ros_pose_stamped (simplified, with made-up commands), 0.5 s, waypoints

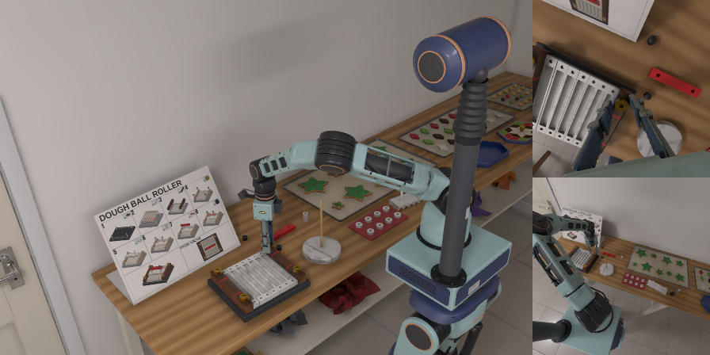R 493 273 79, 0 1 -100, 61 -79 -1, 37. Base. Camera -659 1147 1210, 68 -52 -52, -64 -77 -6
pose: {position: {x: 0.4930, y: 0.2732, z: 0.0794}, orientation: {x: -0.946, y: -0.324, z: -0.004, w: 0.005}}
gripper: {position: 0.0375}
base: {forward: 0.0000, left: 0.0000, turn_left: 0.000}

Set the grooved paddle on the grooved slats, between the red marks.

pose: {position: {x: 0.5038, y: 0.2175, z: 0.1249}, orientation: {x: -0.947, y: -0.323, z: -0.005, w: 0.001}}
gripper: {position: 0.0405}
base: {forward: 0.0000, left: 0.0001, turn_left: 0.000}
